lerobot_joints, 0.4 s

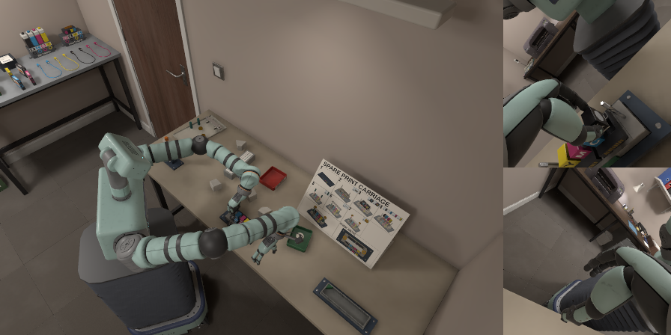R joints 120 50 -127 61 -98 140 -53, 522 -310 180, 0 1 -100, -96 -30 0, 63, tips 13 2 105, 18 77 106, 3 77 105. L joints 94 28 -78 66 -86 106 50, 471 -7 84, -1 0 -100, 87 50 -1, 11, tips 12 -24 104, 13 -56 105, 6 -37 53. Torso joints 224. Base. Camera 329 -839 1314, 18 65 -74, 96 -28 -1
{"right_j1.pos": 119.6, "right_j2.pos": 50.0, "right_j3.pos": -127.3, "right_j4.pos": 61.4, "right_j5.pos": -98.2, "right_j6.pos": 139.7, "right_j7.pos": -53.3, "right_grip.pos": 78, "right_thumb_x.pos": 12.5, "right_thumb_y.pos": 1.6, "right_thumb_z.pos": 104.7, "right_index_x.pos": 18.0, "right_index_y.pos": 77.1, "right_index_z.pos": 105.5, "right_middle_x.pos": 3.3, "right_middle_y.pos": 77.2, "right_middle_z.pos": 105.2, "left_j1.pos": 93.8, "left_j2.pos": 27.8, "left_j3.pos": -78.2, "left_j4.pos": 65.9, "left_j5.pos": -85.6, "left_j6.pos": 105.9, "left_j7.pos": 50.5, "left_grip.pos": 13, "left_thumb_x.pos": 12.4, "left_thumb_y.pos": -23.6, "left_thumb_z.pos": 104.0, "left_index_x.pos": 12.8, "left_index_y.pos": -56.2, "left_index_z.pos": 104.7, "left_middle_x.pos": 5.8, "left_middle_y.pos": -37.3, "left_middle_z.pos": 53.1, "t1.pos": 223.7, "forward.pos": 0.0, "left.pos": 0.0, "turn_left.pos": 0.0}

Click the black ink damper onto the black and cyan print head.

{"right_j1.pos": 119.6, "right_j2.pos": 50.0, "right_j3.pos": -127.3, "right_j4.pos": 61.4, "right_j5.pos": -98.2, "right_j6.pos": 139.7, "right_j7.pos": -53.3, "right_grip.pos": 78, "right_thumb_x.pos": 12.5, "right_thumb_y.pos": 1.0, "right_thumb_z.pos": 104.7, "right_index_x.pos": 18.0, "right_index_y.pos": 76.8, "right_index_z.pos": 105.5, "right_middle_x.pos": 3.2, "right_middle_y.pos": 77.0, "right_middle_z.pos": 105.2, "left_j1.pos": 93.7, "left_j2.pos": 28.2, "left_j3.pos": -78.2, "left_j4.pos": 66.3, "left_j5.pos": -85.6, "left_j6.pos": 105.8, "left_j7.pos": 50.5, "left_grip.pos": 0, "left_thumb_x.pos": 13.2, "left_thumb_y.pos": -34.5, "left_thumb_z.pos": 101.1, "left_index_x.pos": 14.9, "left_index_y.pos": -45.9, "left_index_z.pos": 102.2, "left_middle_x.pos": 5.8, "left_middle_y.pos": -37.4, "left_middle_z.pos": 53.1, "t1.pos": 223.7, "forward.pos": 0.0, "left.pos": 0.1, "turn_left.pos": 0.0}
